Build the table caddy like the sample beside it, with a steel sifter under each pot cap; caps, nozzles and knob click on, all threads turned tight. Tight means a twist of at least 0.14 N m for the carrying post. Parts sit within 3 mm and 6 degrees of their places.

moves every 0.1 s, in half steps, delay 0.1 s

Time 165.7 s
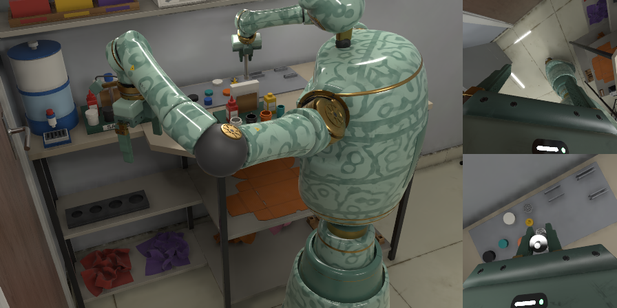C534 R508686695494586550599500511024e584632666 L447645473500600500539500592110e493614422

R505440408e493470497
R503432414e488464496
R505434412e483458492 Le502498499
R505440405
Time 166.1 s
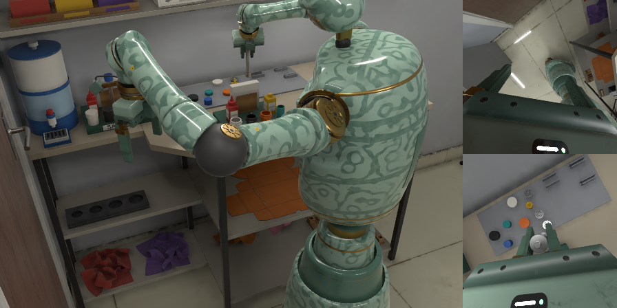C534 R509674676494586550599501511024e583626666 L447645473500600500539500592110e493614422

R505454401
R504466396
R506492395
R507520400500500500500
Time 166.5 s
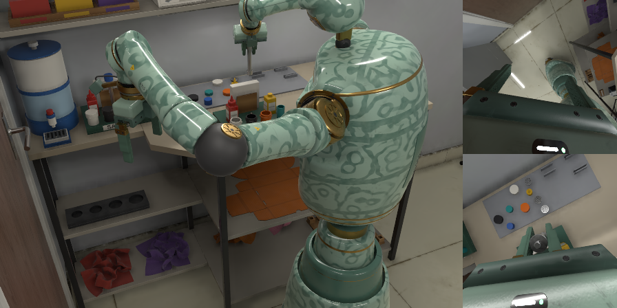C534 R510664655494586550599500511024e578617663 L447645473500600500539500592110e493614422

R504556422
R504584446
R504594465
R504586472
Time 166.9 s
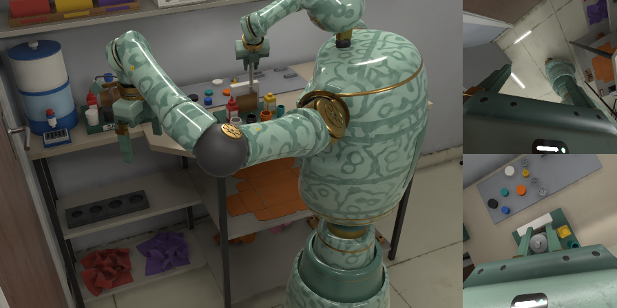C534 R511674639494586550599500511024e568615660 L447645473500600500539500592110e493614422

R503568482
R504548491
R502524496
hold
